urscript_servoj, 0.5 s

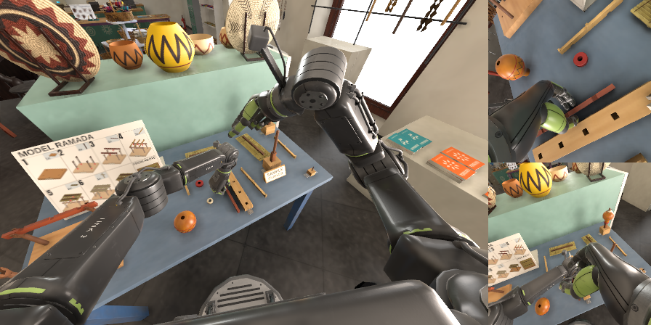R joints 68 29 -38 125 59 -101 104, 444 -35 1172, 3 69 -73, 95 -24 -19, 19, tips 15 23 124, 15 71 125, 6 43 74, -10 40 66, -22 39 60. L joints 67 -1 -90 47 -113 89 -18, 534 18 783, 13 -34 -93, 32 -87 37, 18, tips 15 -30 124, 24 -63 125, 6 -63 125, -10 -40 66, -21 -39 59. Torso joints 452. Base. Head -8 48. Camera 103 -12 1419, 66 -9 -74, -14 -99 0
servoj([1.1873, 0.5015, -0.6617, 2.1828, 1.0317, -1.7672, 1.8115]) # right
rq_move(206) # right
set_thumb([0.015, 0.023, 0.124]) # right
set_index([0.015, 0.071, 0.125]) # right
set_middle([0.006, 0.043, 0.074]) # right
set_ring([-0.010, 0.040, 0.066]) # right
set_little([-0.022, 0.039, 0.060]) # right
servoj([1.1716, -0.0152, -1.5754, 0.8269, -1.9670, 1.5564, -0.3201]) # left
rq_move(207) # left
set_thumb([0.015, -0.030, 0.124]) # left
set_index([0.024, -0.063, 0.125]) # left
set_middle([0.006, -0.063, 0.125]) # left
set_ring([-0.010, -0.040, 0.066]) # left
set_little([-0.021, -0.039, 0.059]) # left
set_torso([0.452])
set_base([0.000, 0.000, 0.0000])
set_head([-0.1410, 0.8333])

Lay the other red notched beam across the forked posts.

set_thumb([0.015, 0.024, 0.124]) # right
set_ring([-0.010, 0.041, 0.066]) # right
set_little([-0.021, 0.039, 0.059]) # right
servoj([1.1668, -0.0247, -1.5776, 0.8080, -1.9687, 1.5482, -0.3265]) # left
rq_move(221) # left
set_thumb([0.015, -0.035, 0.124]) # left
set_index([0.024, -0.059, 0.125]) # left
set_middle([0.006, -0.058, 0.125]) # left
set_ring([-0.010, -0.041, 0.066]) # left
set_base([0.000, 0.000, 0.0003])
